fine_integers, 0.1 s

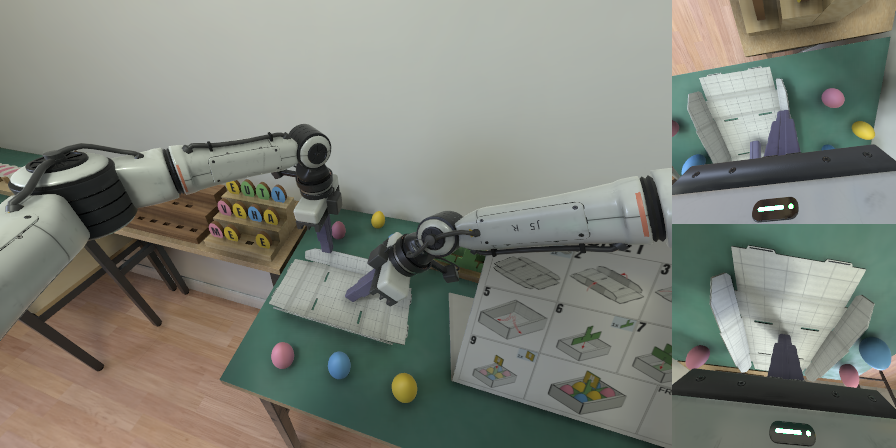R 486 41 19, 8 51 -86, -99 13 -1, 0. L 574 118 67, 8 -8 -99, 99 -12 9, 0. Base. Camera 150 15 503, 75 14 -64, 19 -98 0
48586,4144,1887,-17749,20177,4815,0,57370,11775,6657,22689,19982,98,0,0,0,0

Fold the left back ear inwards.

48515,3930,1,-17885,20350,4734,0,60751,14418,6651,22711,19956,-1563,0,-12,3,0
